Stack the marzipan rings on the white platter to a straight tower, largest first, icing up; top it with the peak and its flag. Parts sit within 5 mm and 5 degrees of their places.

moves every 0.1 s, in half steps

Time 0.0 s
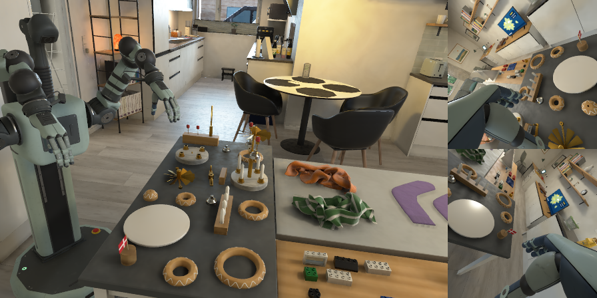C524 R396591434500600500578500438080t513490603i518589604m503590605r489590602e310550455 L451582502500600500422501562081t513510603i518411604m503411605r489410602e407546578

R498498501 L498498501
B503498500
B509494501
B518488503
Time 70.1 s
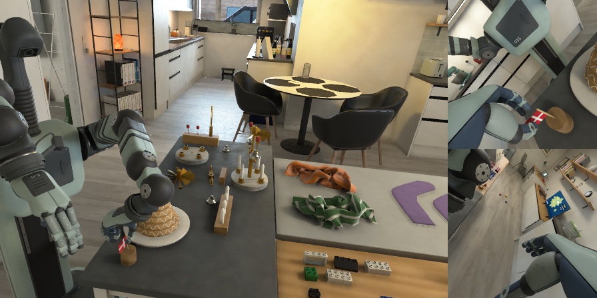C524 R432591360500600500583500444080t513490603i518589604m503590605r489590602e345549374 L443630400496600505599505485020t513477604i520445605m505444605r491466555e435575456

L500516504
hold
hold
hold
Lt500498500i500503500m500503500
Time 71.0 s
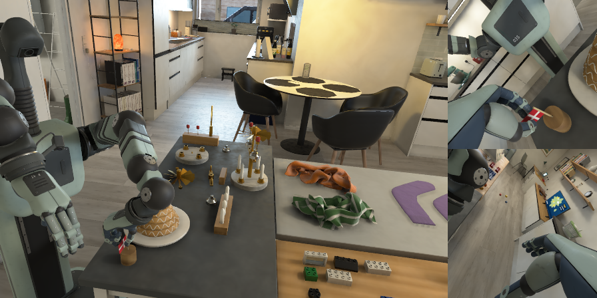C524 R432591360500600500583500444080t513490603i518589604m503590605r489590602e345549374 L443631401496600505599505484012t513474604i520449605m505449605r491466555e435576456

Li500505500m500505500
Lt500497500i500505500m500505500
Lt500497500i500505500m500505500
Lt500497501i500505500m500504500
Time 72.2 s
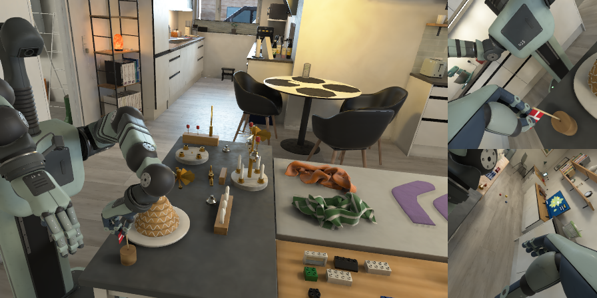C524 R432591360500600500583500444080t513490603i518589604m503590605r489590602e345549374 L443622401496600505599505487000t513469605i520458605m506458605r491466553e434572457

L505460522500474500500
L509466529498466501500
L512468532498464501500
L513470534500464500500
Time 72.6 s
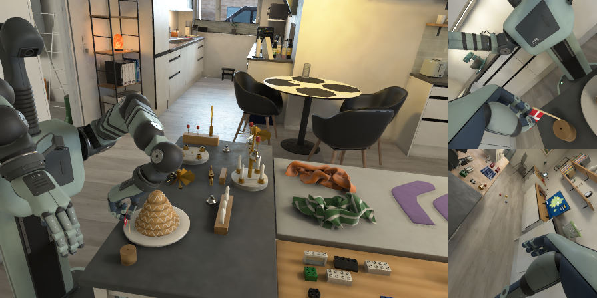C524 R432591360500600500583500444080t513490603i518589604m503590605r489590602e345549374 L446614406495600503599505510000t513469605i520458605m506458605r491466553e438565467

L513472534500464500500
L511472534498464501500
L511474534498466501500
L514474535498466501500
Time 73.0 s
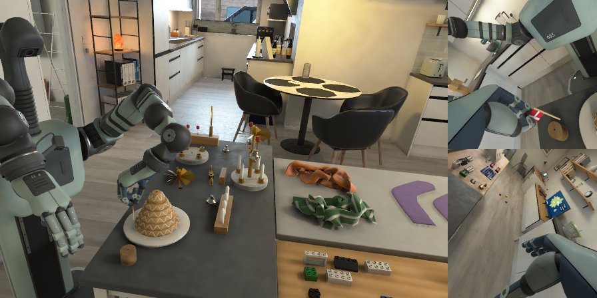C524 R432591360500600500583500444080t513490603i518589604m503590605r489590602e345550374 L449608413494600501593506536000t513469605i520458605m506458605r491466553e443561481

L513474534499464498500
L513474534499464498500
L511474534498466501500
L511474534498466501500
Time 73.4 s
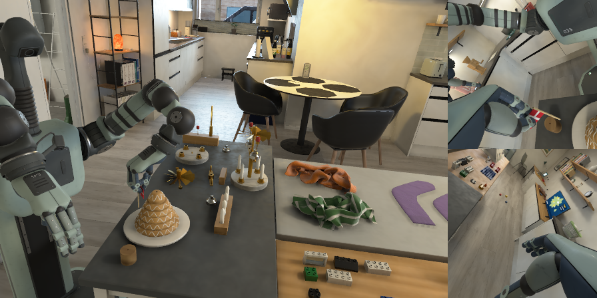C524 R432591361500600500583500444080t513490603i518589604m503590605r489590602e345550374 L452602420494600498580506560000t513469605i520458605m506458605r491466553e448561496

L514476535500464500500
L512476536499464498500
L511476534499466498500
L511476534500466500500
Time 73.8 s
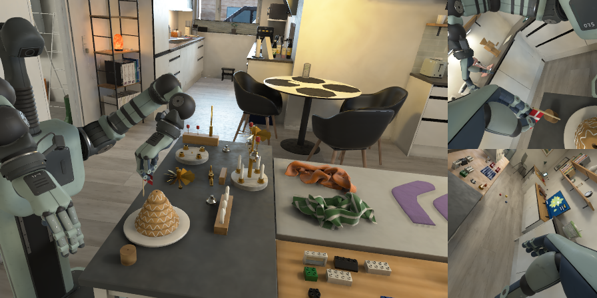C524 R432591361500600500583500444080t513490603i518589604m503590605r489590602e345550374 L455597427495600496561506579000t513469605i520458605m506458605r491466553e450562509

L511476534500464500500
L514478535499464498500
L514478535497466499500
L511480534499468498500
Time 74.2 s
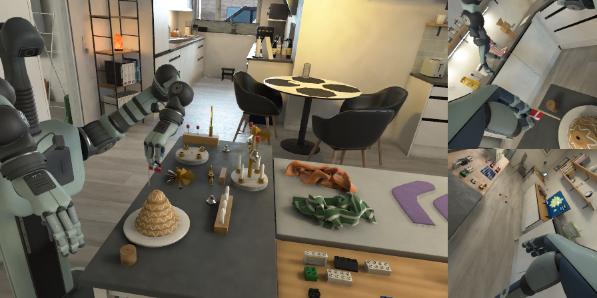C524 R432591361500600500583500444080t513490603i518589604m503590605r489590602e345550374 L459592435497600493537507593000t513469605i520458605m506458605r491466553e449563520

L510484531499470498500
L507490525500476500500e499510522
L507496521500480500500
L504502514500486500500
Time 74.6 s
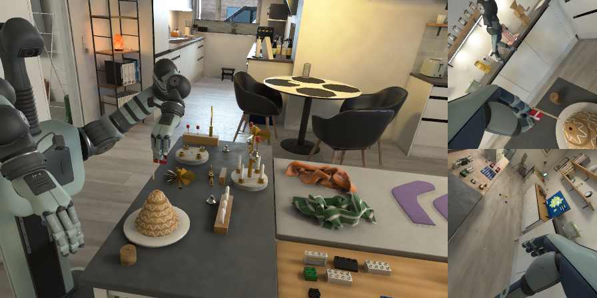C524 R432591361500600500583500444080t513490603i518589604m503590605r489590602e345550374 L461590440498600492518508598000t513469605i520458605m506458605r491466553e448565527

L501504508500490500500
L500504504500494500500
hold
hold
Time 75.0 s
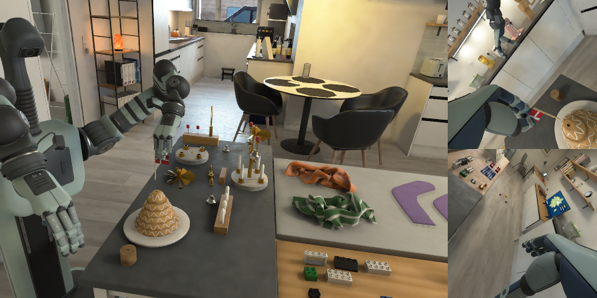C524 R432591361500600500583500444080t513490603i518589604m503590605r489590602e345550374 L462591442499600492514508599000t513469605i520458605m506458605r491466553e448566529

hold
hold
hold
L495498498
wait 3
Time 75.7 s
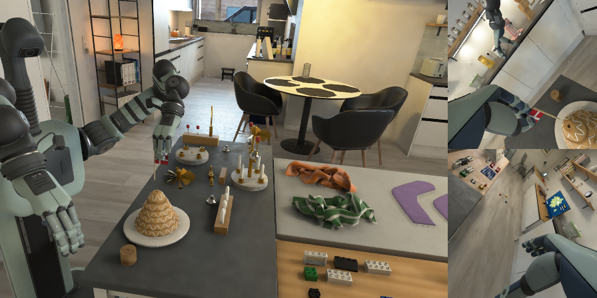C524 R432591361500600500583500444080t513490603i518589604m503590605r489590602e345550374 L461591441499600492514508599000t513469605i520458605m506458605r491466553e448566528

L500510500503500497500
L502522499504500494500
L500530500
L498530501
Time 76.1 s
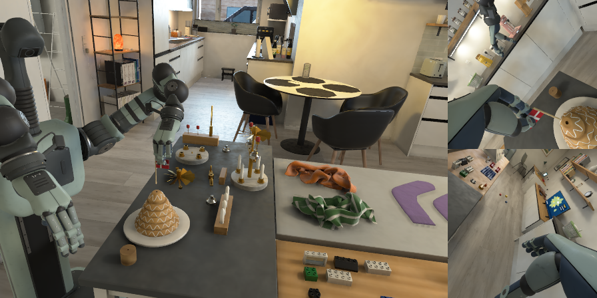C524 R432591361500600500583500444080t513490603i518589604m503590605r489590602e345550374 L462595441501600494514506599000t513469605i520458605m506458605r491466553e449567529

L498522501
L498512501
L498506501
hold
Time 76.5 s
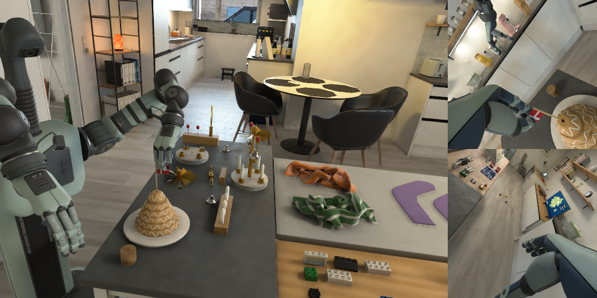C524 R432591361500600500583500444080t513490603i518589604m503590605r489590602e345550374 L462599441501600494514506599000t513469605i520458605m506458605r491466553e449569530

hold
hold
L496502502
L496508502
L498512501
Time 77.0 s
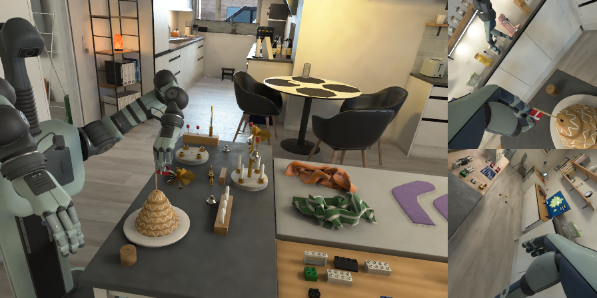C524 R432591361500600500583500444080t513490603i518589604m503590605r489590602e345550374 L462600441501600494514506599000t513469605i520458605m506458605r491466553e450569530

L499514498
L497516499
L496518502
L497518503
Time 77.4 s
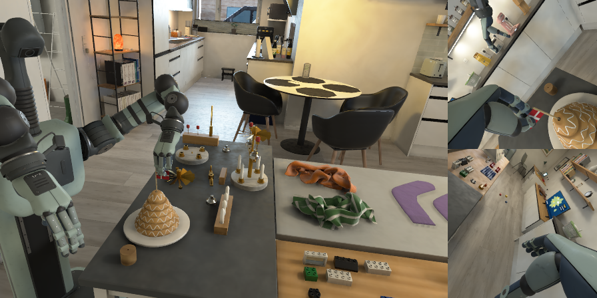C524 R432591361500600500583500444080t513490603i518589604m503590605r489590602e345550374 L462604441501600494514506599000t513469605i520458605m506458605r491466553e450571531

L498516501
L498508501
L498502501
hold
hold
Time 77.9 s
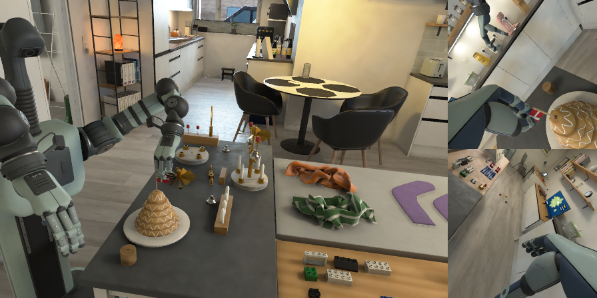C524 R432591361500600500583500444080t513490603i518589604m503590605r489590602e345550374 L462606441501600494514506599000t513469605i520458605m506458605r491466553e451572532

Lt500499500i500501500m500501500
L498500501t500499500i500501500m500501500
Lt500501500i500499500m500499500
Li500498500
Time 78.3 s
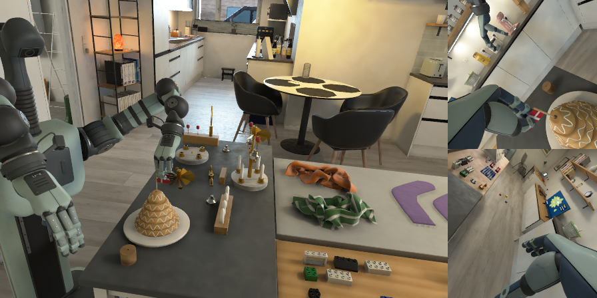C524 R432591361500600500583500444080t513490603i518589604m503590605r489590602e345550374 L462606441501600494514506599000t513470605i520458606m506458606r491466553e451572532

Lt500501500i500497501m500498500
Lt500502500i500498500m500498500
Lt500505500i500492500m500493500r500500501
Lt500508500i500491500m500490500
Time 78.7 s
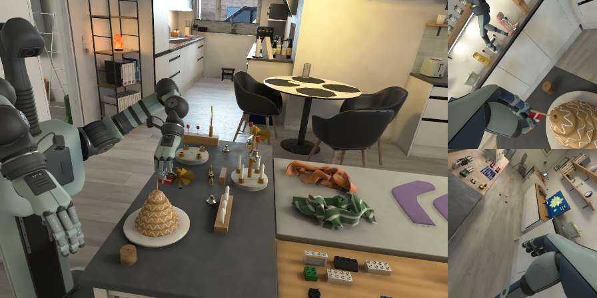C524 R432591361500600500583500444080t513490603i518589604m503590605r489590602e345550374 L462606441501600494514506599006t513472605i520454606m506454605r491466553e451572532

Li500490500m500490500r500500502
Lt500503500
hold
Lt500498500i500501500m500501500
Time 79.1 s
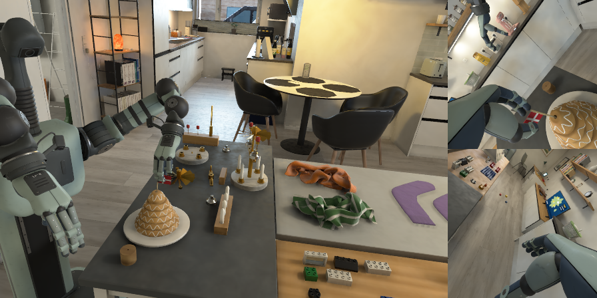C524 R432591361500600500583500444080t513490603i518589604m503590605r489590602e345550374 L462606441501600494514506599021t513478605i520444606m506445605r491466555e451572532

L496492500t500501500i500498500m500498500
L496480500t500505500i500494500m500494500
L498466501t500509500i500491500m500491500
L498452501t500509500i500492500m500492500
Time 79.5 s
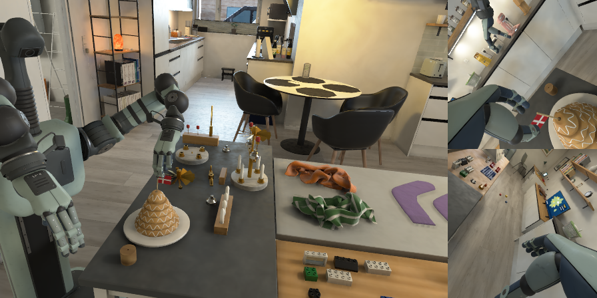C524 R432591361500600500583500444080t513490603i518589604m503590605r489590602e345550374 L462601441501600494514506599033t513483605i520438606m506438605r491466555e450570531

L486442508
L470436522
L456442538e481484517
L445456549e483496530
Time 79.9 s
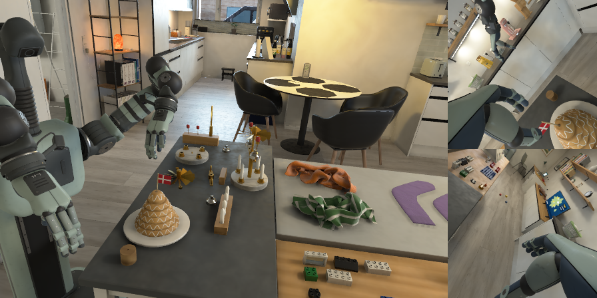C524 R432591361500600500583500444080t513490603i518589604m503590605r489590602e345550374 L455589447501600494514506599040t512487605i520435606m506435605r491466555e446565532

L447472548
L455484542
L466490531
L474494520
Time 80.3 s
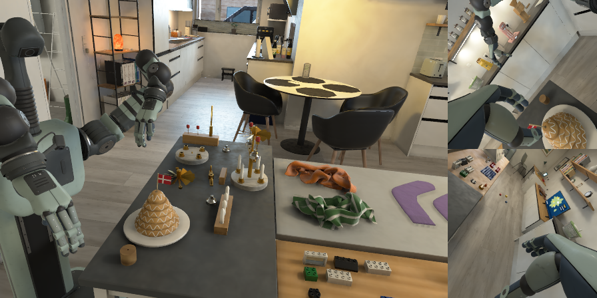C524 R432591361500600500583500444080t513490603i518589604m503590605r489590602e345550374 L446585455501600494514506599040t512487605i520435606m506435605r491466555e443566540

L483498512
hold
L496498502
hold
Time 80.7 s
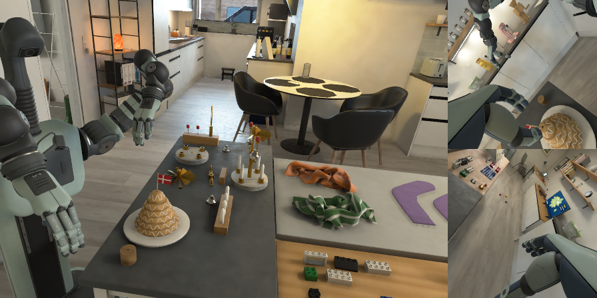C524 R432591361500600500583500444080t513490603i518589604m503590605r489590602e345550374 L445585456501600494514506599040t512487605i520435606m506435605r491466555e442567541

hold
hold
hold
hold
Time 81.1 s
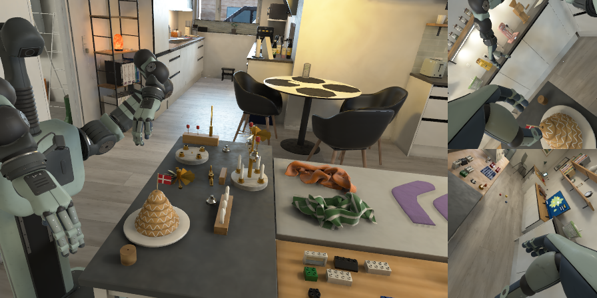C524 R432591361500600500583500444080t513490603i518589604m503590605r489590602e345550374 L445585456501600494514506599040t512487605i520435606m506435605r491466555e442567541

hold
hold
hold
hold
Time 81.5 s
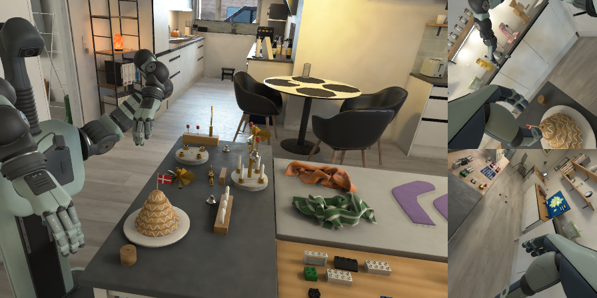C524 R432591361500600500583500444080t513490603i518589604m503590605r489590602e345550374 L445585456501600494514506599040t512487605i520435606m506435605r491466555e442567541

done
